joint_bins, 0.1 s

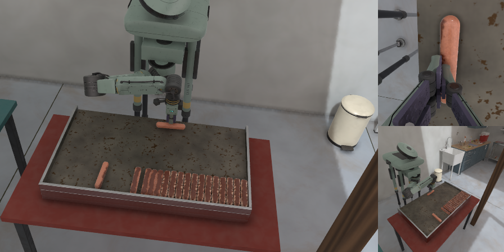R joints 54 101 -61 139 130 -101 -2, 444 82 41, -17 -1 -98, 98 6 -17, 0. Torso joints 569. Base. Camera 1820 175 1284, -74 0 -68, -8 99 9

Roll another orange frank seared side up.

129 133 124 123 127 131 121 1 128 128 128 128
